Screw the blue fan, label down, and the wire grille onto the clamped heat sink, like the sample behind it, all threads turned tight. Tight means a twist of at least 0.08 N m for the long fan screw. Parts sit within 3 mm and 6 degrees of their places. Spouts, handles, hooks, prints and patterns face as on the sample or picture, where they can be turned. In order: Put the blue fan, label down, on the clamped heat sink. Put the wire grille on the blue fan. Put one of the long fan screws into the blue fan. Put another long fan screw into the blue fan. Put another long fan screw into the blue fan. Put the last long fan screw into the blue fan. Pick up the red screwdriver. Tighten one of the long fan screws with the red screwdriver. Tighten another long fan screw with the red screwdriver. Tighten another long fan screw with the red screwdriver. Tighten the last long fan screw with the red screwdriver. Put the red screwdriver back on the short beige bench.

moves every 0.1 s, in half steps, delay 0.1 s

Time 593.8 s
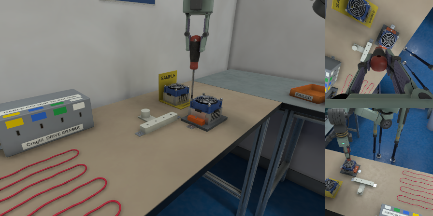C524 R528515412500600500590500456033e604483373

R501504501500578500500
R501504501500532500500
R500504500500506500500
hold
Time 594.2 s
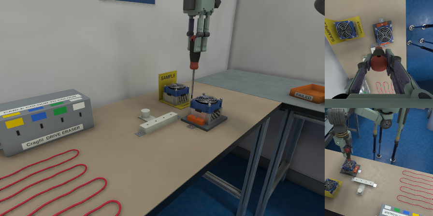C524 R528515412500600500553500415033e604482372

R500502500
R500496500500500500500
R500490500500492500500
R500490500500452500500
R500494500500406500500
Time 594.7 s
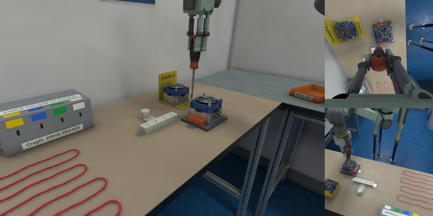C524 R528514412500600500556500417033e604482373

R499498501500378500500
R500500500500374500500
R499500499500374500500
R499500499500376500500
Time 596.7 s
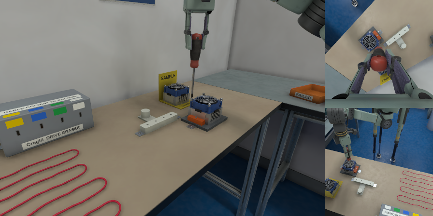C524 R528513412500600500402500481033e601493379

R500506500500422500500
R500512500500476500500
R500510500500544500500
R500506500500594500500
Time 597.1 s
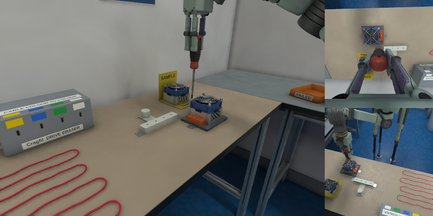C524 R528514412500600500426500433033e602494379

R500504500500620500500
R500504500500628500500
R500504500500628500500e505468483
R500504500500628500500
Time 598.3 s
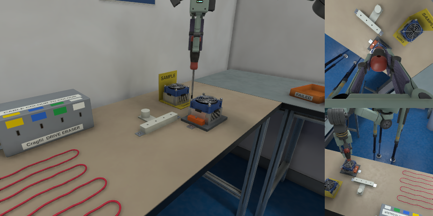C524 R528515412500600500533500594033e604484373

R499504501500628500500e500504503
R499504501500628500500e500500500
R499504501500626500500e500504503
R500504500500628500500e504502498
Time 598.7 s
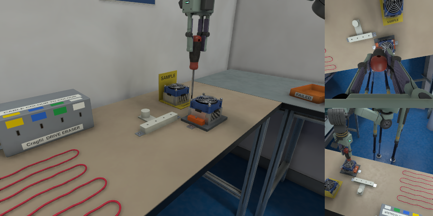C524 R528515412500600500594500533033e604484373

R500504500499626501500e501502501
R499504501499628501500e501500499
R499504501500628500500e500504503
R499504501500618500500
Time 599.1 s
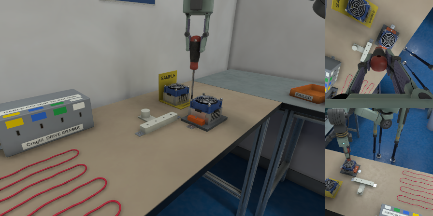C524 R528515412500600500590500456033e604484373

R501504501500576500500
R501504501499532501500
hold
hold
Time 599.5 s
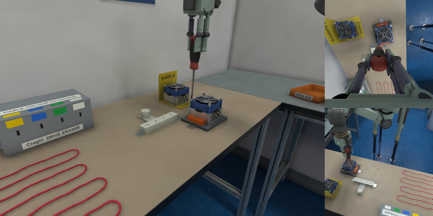C524 R528515412500600500553500415033e604482373

R499496501500500500500
R500490500500494500500
R500490500500452500500
R500494500500406500500
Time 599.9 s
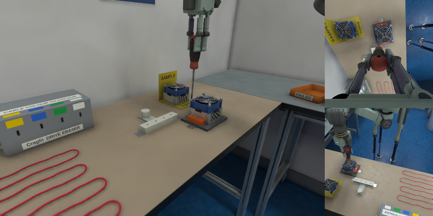C524 R528514412500600500554500416033e604482372

R499498499500378500500
R500500500500372500500
R500500500500374500500
R500500500500376500500
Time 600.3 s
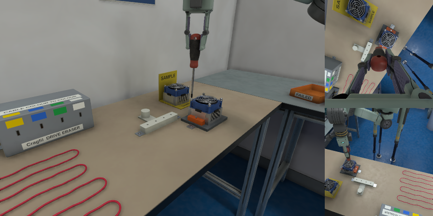C524 R528513412500600500599500488033e603488376

R500500500500376500500
R500500500500374500500
R500500500500374500500
R499500499500374500500e497510503
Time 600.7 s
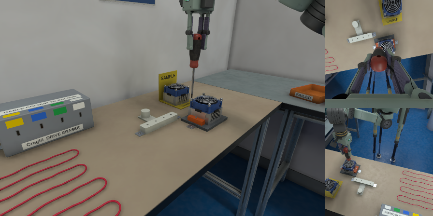C524 R528513412500600500580500561033e602492378

R501500499500374500500e500500500
R501498499500374500500e501498499
R500498500500372500500e500498500
R500500500500372500500e500500500
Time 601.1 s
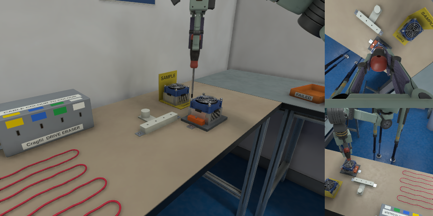C524 R528513412500600500503500600033e601493379

R500500500500374500500e500498500
R500500500500374500500e500500500
R500498500500374500500e500500500
R500500500500376500500e500500500
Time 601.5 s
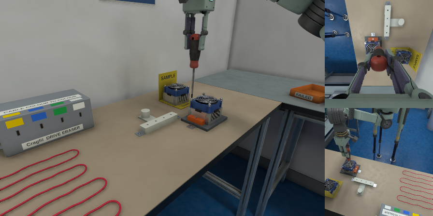C524 R528514412500600500417500555033e601493379

R500500500500374500500e500500500
R500500500500374500500e500500500
R500498500500374500500e497500500
R500500500500382500500e500500500
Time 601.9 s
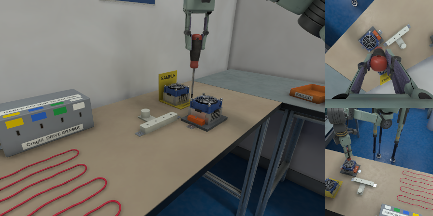C524 R528514412500600500405500470033e602493379

R500506500500422500500
R500512500500476500500
R500510500500544500500
R500506500500596500500
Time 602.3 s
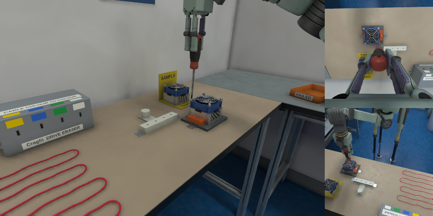C524 R528515412500600500425500434033e602493379

R500504500500622500500
R500504500500628500500
R500504500500628500500e507470484
R500504500500628500500
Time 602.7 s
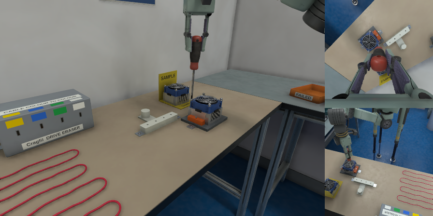C524 R528515412500600500400500501033e603490377

R500504500499628499500
R499504501499624499500
R500504500499626499500e500492494
R500504500500624500500e501500499
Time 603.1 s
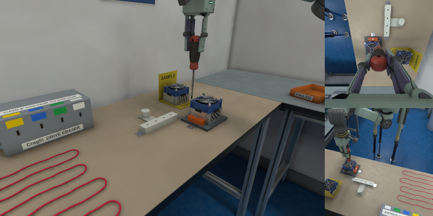C524 R528515412500600500439500579033e604484374

R500504500500628500500e501506501
R500504500499626501500
R500504500499626501500e501502501
R499504501499626501500
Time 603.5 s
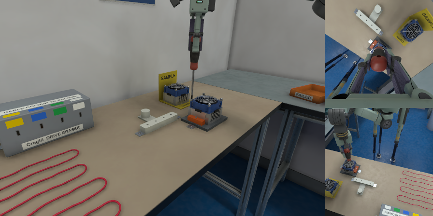C524 R528515412500600500523500597033e604483373

R499504501499628499500e499506504
R499504501500628500500e499506504
R500504500500628500500e499510507
R501504501499628501500
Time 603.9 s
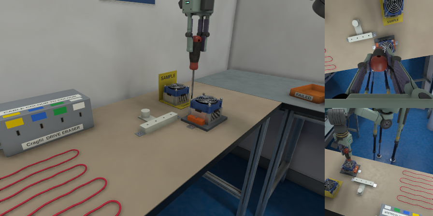C524 R528515412500600500590499544033e604483373

R500504503499626501500e501502501
R499504501500626500500
R499504501500626500500e499506504
R500504500500620500500
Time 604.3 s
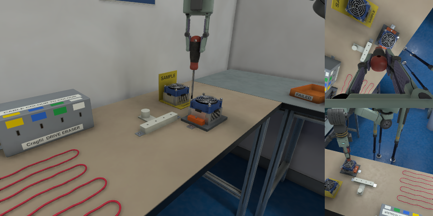C524 R528515412500600500585500447033e604483373

R500504500500576500500
R500504500500530500500
hold
R500504503
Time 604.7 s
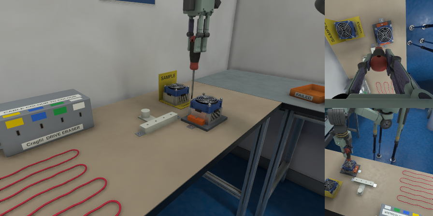C524 R528515412500600500553500415033e604482372

R500502503
R501496501500500500500
R500490500500492500500
R500490500500452500500
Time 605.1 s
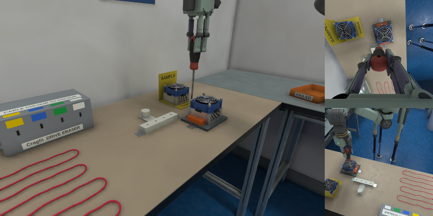C524 R528515412500600500553500415033e604482372

R499494499500406500500
R500500500500378500500
R500500500500374500500
R500498500500372500500e494532519
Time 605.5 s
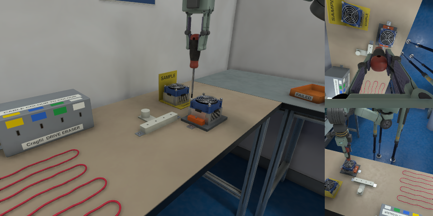C524 R528514412500600500594500466033e603487375

R499498499500376500500
R500500500500376500500
R500500500500374500500
R500500500500376500500
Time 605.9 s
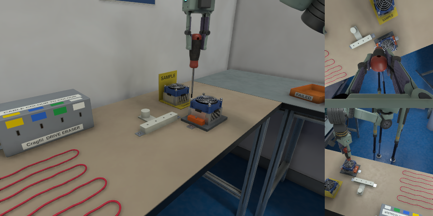C524 R528514412500600500591500542033e602491378

R500500500500376500500e497506503
R501500499500374500500e501498499
R501498499500372500500e501496499
R500500500500374500500e500498500
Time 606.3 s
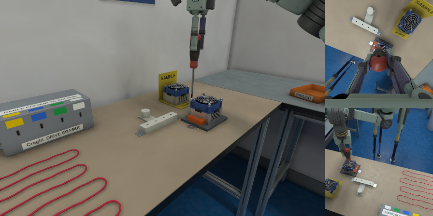C524 R528514412500600500513500599033e602493379

R500500500500374500500e500498500
R500500500500372500500e500500500
R500498500500372500500e500500500
R500500500500374500500e500500500
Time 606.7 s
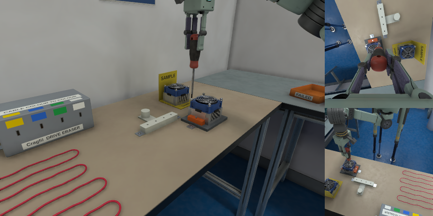C524 R528514412500600500439500580033e602493379

R500500500500376500500e500500500
R500500500500374500500e500500500
R500498500500376500500e499500499
R500500500500374500500e501500499
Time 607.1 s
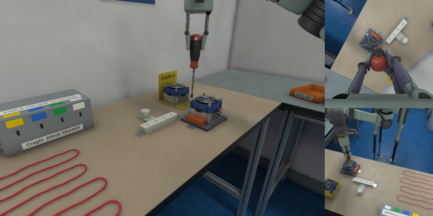C524 R528514412500600500400500491033e602493379

R500500500500384500500e500500500
R500506500500422500500
R500512500501478499500
R500512500500544500500
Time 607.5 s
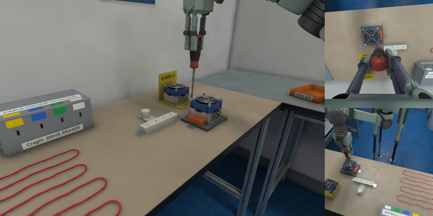C524 R528515412500600500427500432033e602494379

R500504500500594500500
R500504500500620500500
R500504500500626500500
R501504501500626500500
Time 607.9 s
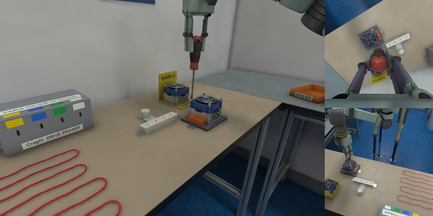C524 R528515412500600500402500479033e603491378

R500504503500626500500e505470483
R499504501500626500500
R500504500500628500500
R500504500500626500500e501488493
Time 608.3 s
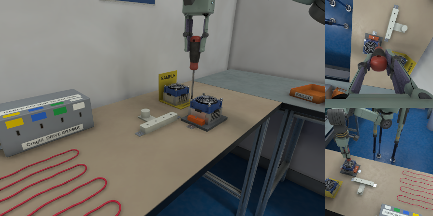C524 R528515412500600500422500563033e604486374

R500504500500628500500
R499504501500628500500e499504501
R500504500500626500500
R500504500500626500500e500508506
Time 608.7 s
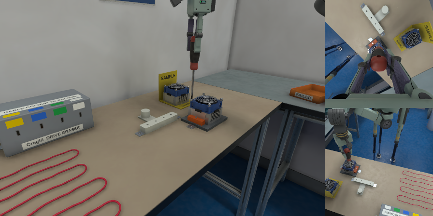C524 R528515412500600500500500600033e604483373

R500504500499628501500
R499504501499628501500e500506506
R500504503499626501500
R500500500500464500500e499496499
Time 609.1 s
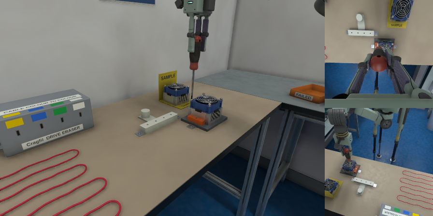C524 R528515412500600500584500554033e604483373

hold
hold
hold
hold
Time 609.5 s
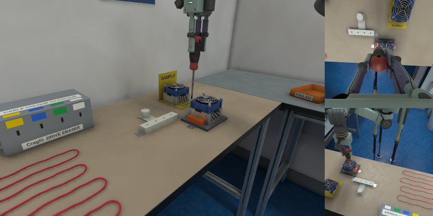C524 R528515412500600500567500574033e604483373

R499502499500514500500e500506503
R499504499500530500500e499516510
R500504500500538500500
R500504503499538501500
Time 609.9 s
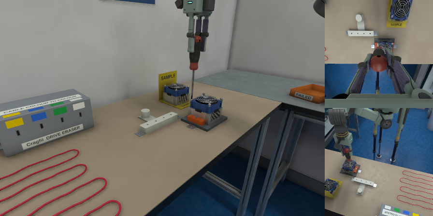C524 R528515411500600501573499568033e604484373

R500504503499526501500
hold
hold
R500490500500506500500
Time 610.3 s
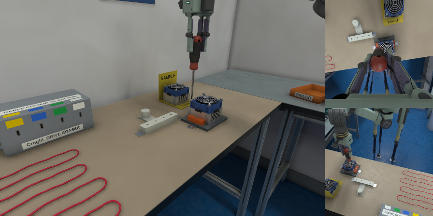C524 R528515412500600501583500555033e604484373

R500480500500500500500
R500474500500458500500
R501474499500408500500
R511494500500380500500
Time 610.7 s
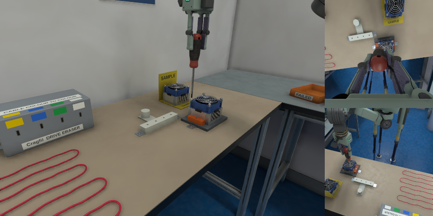C524 R528512412500600500578500563033e603483373

R523504502500376500500
R544502500500378500500
R557498498499376499500
R571498500499374499500e554520498
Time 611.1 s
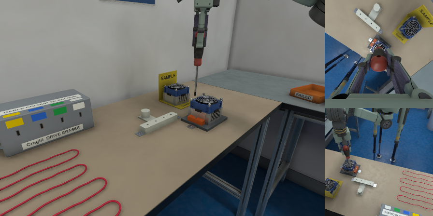C524 R534512412500600501493499600033e609490376

R575500499499374499500e563510488
R575500499500374500500e563502482
R564500499500376500500e553500481
R547506500499376499500e538504486
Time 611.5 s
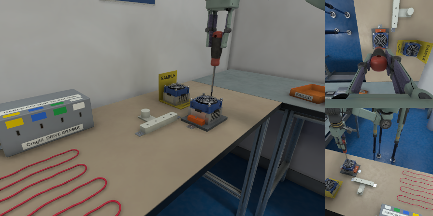C524 R547512412499600500424499565033e619492374

R534508499500374497500e527506492
R517506499499374499500e514506497
R506502500500384500500e504502498
R500508500500422500500
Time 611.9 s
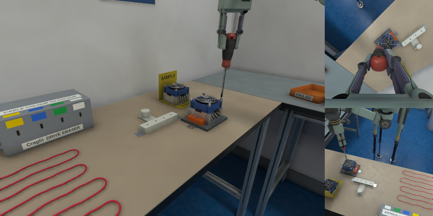C524 R555513412500600500401500483033e625493372

R499512501500478500500
R499510501500546500500
R500506500500596500500e508472483
R500506500500620500500
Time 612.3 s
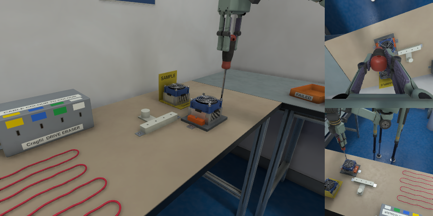C524 R555514412500600500407500463033e625493372

R500506500500628500500
R500506500500628500500
R500506500500628500500e502484489
R500506500500628500500e501504501
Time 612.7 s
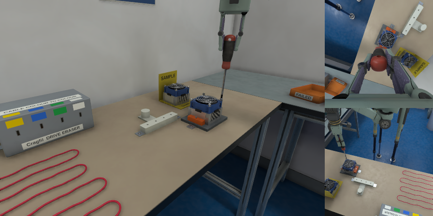C524 R555514411500600500411500546033e627486367

R499506501499628499500e497502503
R499506501497628500500e500504503
R500506500500630500500e503500500
R500504500500626500500e503502500
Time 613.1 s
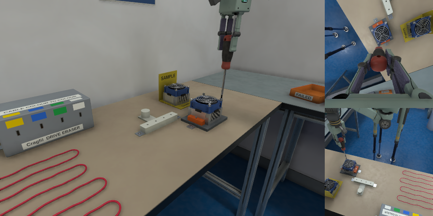C524 R555514412500600500481500598033e627485367

R500504500500626500500e501504501
R499504501500626500500e500500500
R499504501500628500500e500504503
R499504501500628500500e497498500
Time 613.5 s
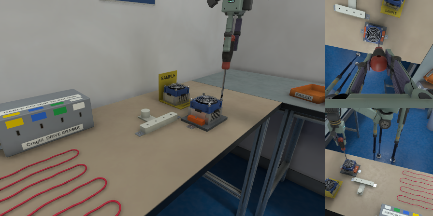C524 R555514412500600500572500569033e627486367

R500504500500628500500e500502500
R500504500500626500500e501504501
R500504500500630500500e501502501
R499504501500628500500e500496497
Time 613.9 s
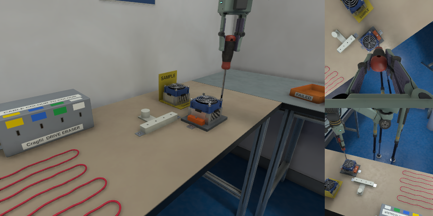C524 R555514411500600500599500487033e627486367

R499504501500628500500e500496497
R499504501500628500500e500502500
R500504500500620500500e501498499
R500504500500578500500
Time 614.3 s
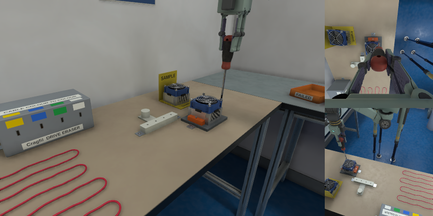C524 R555514412500600500561500421033e627485367

hold
R499504501500506500500
hold
hold
